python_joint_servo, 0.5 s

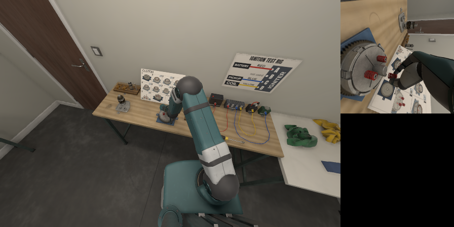R joints -22 54 109 -39 -60, 637 211 103, 65 -30 -70, 41 91 0, 6, tips 16 31 124, 16 60 125, 7 44 66. Torso joints 783. Base. Head 1 54. Camera 13 174 876, 59 1 -81, 2 -100 0
arm.servo_j([-0.385, 0.939, 1.901, -0.678, -1.040])
arm.gripper.move(0.006)
arm.move_thumb(0.016, 0.031, 0.124)
arm.move_index(0.016, 0.060, 0.125)
arm.move_middle(0.007, 0.044, 0.066)
torso.move(0.783)
base.move(0.000, 0.000, 0.000)
head.move(0.017, 0.943)

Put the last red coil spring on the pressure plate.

arm.servo_j([-0.382, 0.973, 1.894, -0.706, -1.041])
arm.gripper.move(0.000)
arm.move_thumb(0.016, 0.035, 0.123)
arm.move_index(0.017, 0.056, 0.124)
head.move(0.015, 0.941)
